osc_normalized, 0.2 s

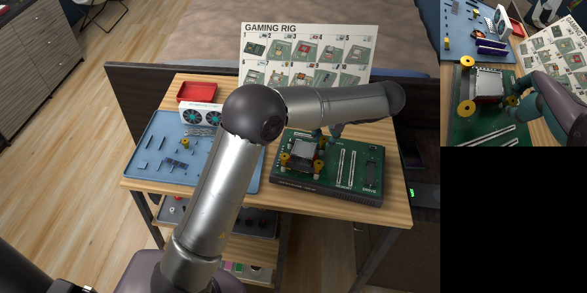R 554 -206 107, 0 0 -100, 59 81 0, 19, tips 14 29 125, 24 63 126, 6 63 126, -10 40 66, -21 39 60. Base. Camera -109 -193 774, 62 28 -73, 33 -94 -8

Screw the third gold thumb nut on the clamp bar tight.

[0.000, 0.000, 0.002, 0.000, 0.000, 0.000, 0.91, 0.008, -0.005, -0.011, -0.001, 0.035, -0.003, 0.001, 0.035, -0.011, 0.000, 0.000, 0.000, -0.003, 0.000, -0.006, 0.000, 0.000, 0.000]
